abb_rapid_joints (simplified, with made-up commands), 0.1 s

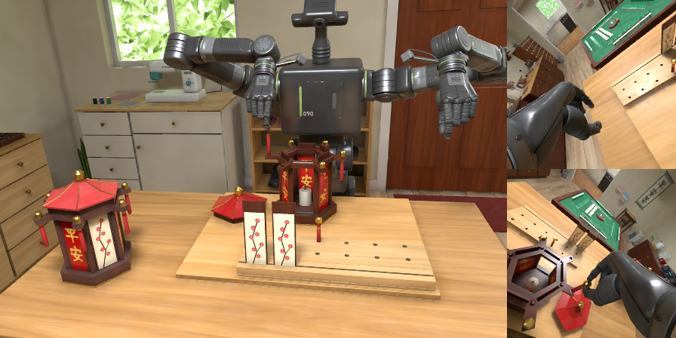R joints 135 44 -101 127 -97 82 -97, 419 -128 282, 6 -1 -100, 100 1 6, 5, tips 16 31 124, 16 58 126, 7 44 67, -10 41 59, -21 41 53. L joints 126 66 -97 108 81 -76 43, 506 317 290, 6 -1 -100, -100 0 -6, 18, tips 15 -23 124, 15 -70 126, 6 -43 74, -10 -40 66, -22 -39 60. Torso joints 239. Base. Camera 1505 74 589, -91 -21 -37, -20 98 -6
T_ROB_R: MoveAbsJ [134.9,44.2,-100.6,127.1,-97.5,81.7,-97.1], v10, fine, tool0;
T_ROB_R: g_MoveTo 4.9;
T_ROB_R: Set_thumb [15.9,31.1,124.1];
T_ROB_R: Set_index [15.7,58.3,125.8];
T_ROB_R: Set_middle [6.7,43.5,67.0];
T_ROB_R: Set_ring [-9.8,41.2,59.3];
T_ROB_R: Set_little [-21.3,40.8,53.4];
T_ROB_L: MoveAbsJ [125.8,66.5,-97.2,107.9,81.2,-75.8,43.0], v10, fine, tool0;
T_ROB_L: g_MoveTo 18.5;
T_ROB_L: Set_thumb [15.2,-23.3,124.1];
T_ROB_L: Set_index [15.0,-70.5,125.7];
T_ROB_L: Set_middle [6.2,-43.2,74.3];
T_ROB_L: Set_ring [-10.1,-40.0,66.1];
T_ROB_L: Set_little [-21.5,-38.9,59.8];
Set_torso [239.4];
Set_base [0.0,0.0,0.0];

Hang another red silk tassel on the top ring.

T_ROB_R: MoveAbsJ [134.4,44.3,-100.8,127.4,-98.1,81.5,-96.7], v40, fine, tool0;
T_ROB_R: g_MoveTo 0.0;
T_ROB_R: Set_thumb [16.4,35.2,123.0];
T_ROB_R: Set_index [16.3,53.5,124.4];
T_ROB_R: Set_middle [6.7,43.5,67.1];
T_ROB_R: Set_ring [-9.9,41.1,59.5];
T_ROB_R: Set_little [-21.3,39.8,54.4];
T_ROB_L: g_MoveTo 18.4;
T_ROB_L: Set_thumb [15.2,-23.6,124.1];
T_ROB_L: Set_index [14.8,-70.0,125.6];
T_ROB_L: Set_middle [6.3,-43.5,74.0];
T_ROB_L: Set_little [-21.3,-39.4,59.3];
Set_base [-0.1,0.1,0.0];
